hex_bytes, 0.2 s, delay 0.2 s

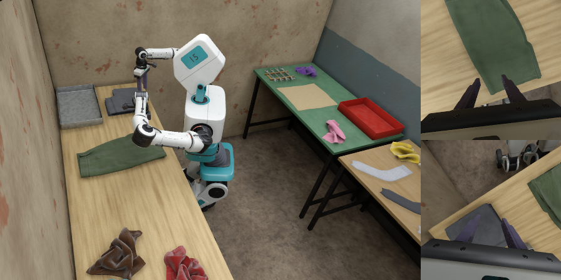R -319 1163 1781, 0 100 0, -30 0 -96, 63. L -247 1173 1333, 0 100 0, -20 0 98, 63. Base. Camera 2134, 7 66 75, 99 -11 0

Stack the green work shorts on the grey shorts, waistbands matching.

8599BF8247F380790282184E77B8218187FF9B480B800800800
